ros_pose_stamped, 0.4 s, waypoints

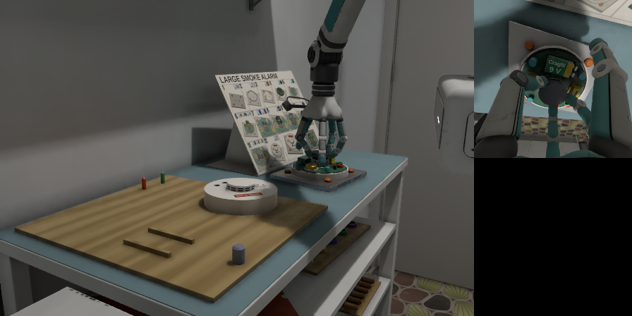R 421 -474 70, 0 0 -100, -84 -54 0, 43, tips 0 -28 146, 90 -29 145, 17 24 146, -18 25 146, -91 -30 145. Base. Camera 187 655 326, 38 -90 -23, -92 -39 0
pose: {position: {x: 0.4211, y: -0.4740, z: 0.0703}, orientation: {x: -0.878, y: 0.478, z: 0.000, w: 0.000}}
gripper: {position: 0.0429}
thumb: {thumb_x: 0.0000, thumb_y: -0.0284, thumb_z: 0.1456}
index: {index_x: 0.0899, index_y: -0.0293, index_z: 0.1451}
middle: {middle_x: 0.0170, middle_y: 0.0241, middle_z: 0.1456}
ring: {ring_x: -0.0178, ring_y: 0.0247, ring_z: 0.1463}
little: {little_x: -0.0911, little_y: -0.0299, little_z: 0.1447}
base: {forward: 0.0000, left: 0.0000, turn_left: 0.000}

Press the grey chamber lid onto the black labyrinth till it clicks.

pose: {position: {x: 0.4208, y: -0.4745, z: 0.0634}, orientation: {x: -0.879, y: 0.476, z: 0.001, w: 0.000}}
gripper: {position: 0.0282}
thumb: {thumb_x: 0.0000, thumb_y: 0.0031, thumb_z: 0.1264}
index: {index_x: 0.0895, index_y: -0.0291, index_z: 0.1453}
middle: {middle_x: 0.0009, middle_y: 0.0013, middle_z: 0.1305}
ring: {ring_x: -0.0006, ring_y: -0.0011, ring_z: 0.1293}
little: {little_x: -0.0915, little_y: -0.0297, little_z: 0.1445}
base: {forward: 0.0005, left: -0.0002, turn_left: 0.000}
